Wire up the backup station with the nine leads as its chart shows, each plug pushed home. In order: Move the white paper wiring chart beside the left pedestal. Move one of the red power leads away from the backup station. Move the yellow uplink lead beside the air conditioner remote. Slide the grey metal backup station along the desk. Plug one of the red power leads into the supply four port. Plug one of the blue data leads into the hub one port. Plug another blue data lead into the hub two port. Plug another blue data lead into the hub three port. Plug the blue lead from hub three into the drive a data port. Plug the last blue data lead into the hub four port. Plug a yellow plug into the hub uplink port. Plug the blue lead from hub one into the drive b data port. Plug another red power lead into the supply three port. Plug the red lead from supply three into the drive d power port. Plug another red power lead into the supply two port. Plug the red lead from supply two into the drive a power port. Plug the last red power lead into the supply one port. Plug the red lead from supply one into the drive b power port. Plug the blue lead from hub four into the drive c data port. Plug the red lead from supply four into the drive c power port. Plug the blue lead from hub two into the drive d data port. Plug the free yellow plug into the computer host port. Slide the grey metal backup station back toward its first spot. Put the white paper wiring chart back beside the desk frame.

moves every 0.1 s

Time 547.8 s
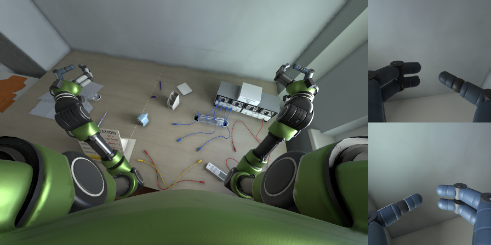C562 R608585363489486598401511491021t500481629i512518630m488519631e563655256 L391585360508487599401489507025t500522629i512479630m488479630e439655255 E500562

R500474499e501475501 L500474498e500475500
R500475498e500475501 L500474498e500475500
R500475498e500475500 L500475498e500475500
R500476498e500475500 L500476499e500475500
R500475499e501475501 L500475499e500475500
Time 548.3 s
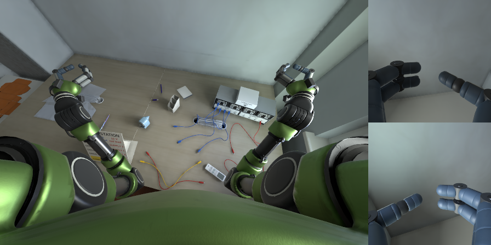C562 R608584363489486598401511491021t500481629i512518630m488519631e563655256 L391585360508487599401489507025t500522629i512479630m488479630e439655255 E500562

R500475499e501475501 L500475499e500475500
R500475499e500475501 L500475499e500475500
R500475499e500475500 L500476499e500475500
R500478498e499475498 L500478498e502476497
R500484498e497478496 L500484498e503478495
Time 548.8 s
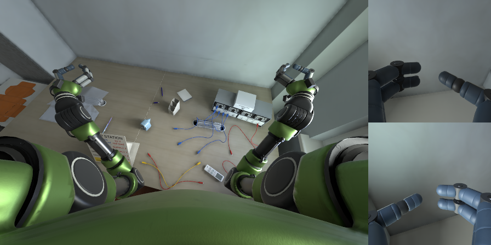C562 R608584363489486598401511491021t500481629i512518630m488519631e563654256 L391585360508487599401489507025t500522629i512479630m488479630e440654254 E500562

R500491498e498487496 L500491498e503487496
hold
R500499499
hold
hold
